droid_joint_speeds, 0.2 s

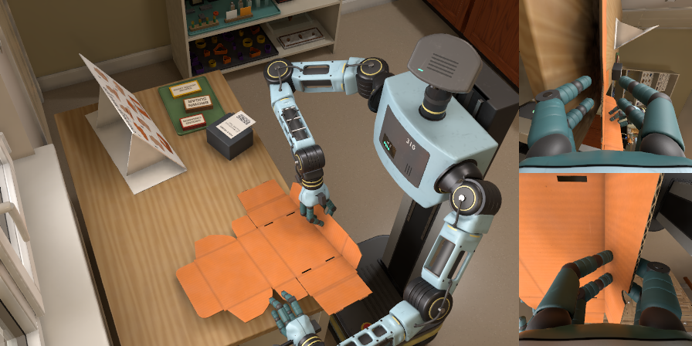R joints 74 43 -94 128 75 -67 -101, 329 -34 70, -3 32 -95, -100 -9 0, 0, tips 19 3 126, 19 17 128, -19 17 129, -19 4 126. L joints 32 25 -12 56 104 -89 88, 548 171 80, 9 -97 -23, 4 -23 97, 36, tips 18 25 131, 19 -27 131, -19 -26 131, -19 26 131. Torso joints 664. Base. Camera 900 776 1477, -27 -57 -77, -91 41 1

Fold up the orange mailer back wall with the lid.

[0.00, 0.00, 0.00, 0.00, 0.00, 0.00, 0.00, 1.00, 0.000, 0.000, 0.000, 0.000, 0.000, 0.000, 0.000, 0.000, 0.000, 0.000, 0.000, 0.000, -0.01, -0.23, -0.10, 0.01, -0.11, 0.20, 0.00, 0.75, 0.000, -0.014, 0.000, 0.000, 0.009, 0.000, 0.000, 0.013, 0.000, 0.000, -0.013, 0.000, 0.000, 0.000, 0.000, 0.00]
